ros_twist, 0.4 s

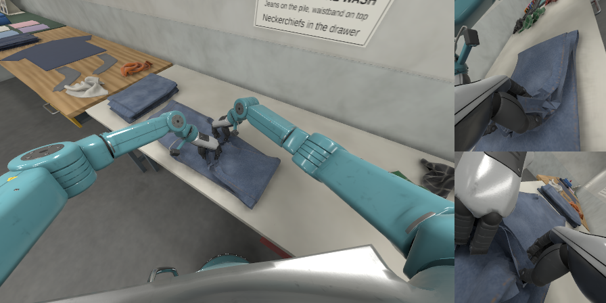R 621 -52 857, -2 -2 -100, 63 78 -3, 18, tips 15 29 125, 21 63 126, 4 63 126. L 520 6 856, 0 0 -100, -1 100 0, 14, tips 15 -33 125, 21 -61 125, 4 -62 125. Base. Head -8 52. Camera 131 -10 1389, 61 -9 -79, -14 -99 0

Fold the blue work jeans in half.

right_twist: {linear: {x: 0.009, y: 0.006, z: -0.002}, angular: {x: 0.08, y: -0.07, z: 0.00}}
right_gripper: {position: 0.031}
right_thumb: {thumb_x: 0.000, thumb_y: -0.009, thumb_z: 0.000}
right_index: {index_x: 0.000, index_y: 0.006, index_z: 0.000}
right_middle: {middle_x: -0.001, middle_y: 0.006, middle_z: 0.000}
left_twist: {linear: {x: 0.009, y: 0.013, z: -0.002}, angular: {x: 0.00, y: 0.00, z: 0.00}}
left_gripper: {position: 0.026}
left_thumb: {thumb_x: -0.001, thumb_y: 0.009, thumb_z: 0.000}
left_index: {index_x: 0.000, index_y: -0.009, index_z: 0.000}
left_middle: {middle_x: 0.000, middle_y: -0.010, middle_z: 0.000}
cmd_vel: {linear: {x: 0.000, y: 0.000}, angular: {z: 0.000}}
head: {pan: 0.00, tilt: 0.00}
